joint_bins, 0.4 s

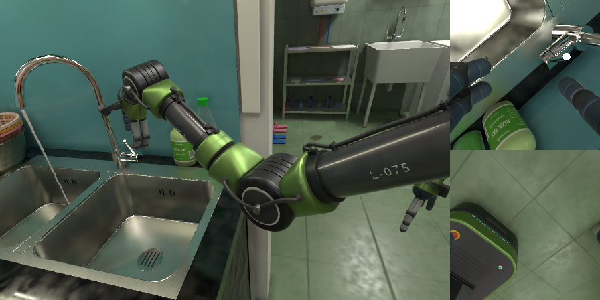R joints -27 34 56 38 -104 71, 552 91 694, 1 1 -100, 77 -64 0, 126, tips 0 -75 146, 12 74 147, -12 74 147. L joints 65 45 78 11 -58 164, 418 906 992, 19 39 -90, 58 70 43, 60, tips 0 39 145, 12 -38 146, -12 -38 147. Torso joints 505. Camera -127 469 1270, 84 26 -48, 25 -96 -8

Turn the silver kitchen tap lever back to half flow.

128 128 127 128 128 128 255 128 128 128 128 128 128 128 128 128 131 116 152 129 116 128 122 128 128 128 128 128 128 128 128 128 128
